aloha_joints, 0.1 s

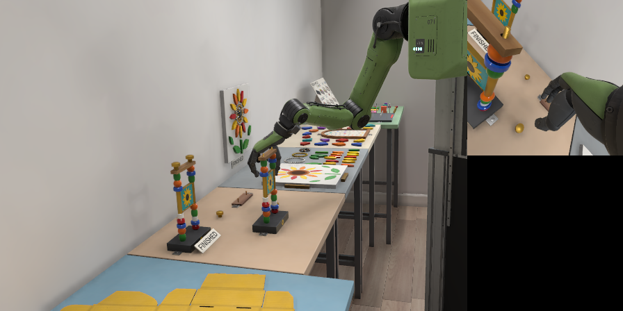R joints -3 28 109 -80 43, 450 -359 129, -4 -6 -100, 81 -59 0, 45, tips 15 17 125, 24 77 126, 7 76 125, -10 40 66. Torso joints 838. Base. Camera 1314 970 554, -48 -85 -22, -86 50 -6
[-0.046, 0.484, 1.907, -1.398, 0.747, 0.47, 0.015, 0.017, 0.125, 0.024, 0.077, 0.126, 0.007, 0.076, 0.125, -0.010, 0.040, 0.066, 0.838, 0.000, 0.000, 0.000]

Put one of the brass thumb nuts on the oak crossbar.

[-0.128, 0.454, 1.880, -1.249, 0.628, 0.47, 0.015, 0.017, 0.125, 0.024, 0.077, 0.126, 0.007, 0.077, 0.125, -0.010, 0.040, 0.066, 0.838, 0.000, 0.000, 0.000]
